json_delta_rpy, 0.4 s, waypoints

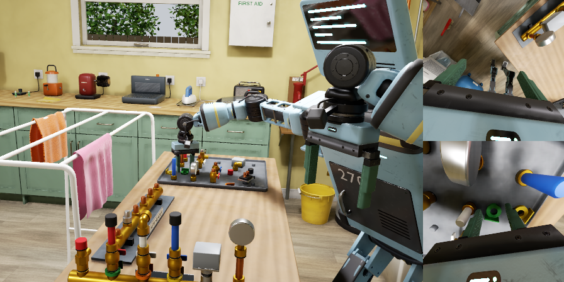R 297 -771 30, 0 0 -100, 99 -13 0, 49. L 487 209 323, 0 0 -100, 0 -100 0, 110. Base. Camera 984 629 556, -49 -84 -25, -87 50 4

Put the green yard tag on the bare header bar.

{"right": {"position": {"x": -0.4, "y": -0.5, "z": -11.7}, "rotation": {"roll": -0.1, "pitch": 0.0, "yaw": 0.0}}, "left": {"position": {"x": 0.0, "y": 0.1, "z": 0.0}}, "base": {"forward": -0.1, "left": -0.1, "turn_left": 0.0}}
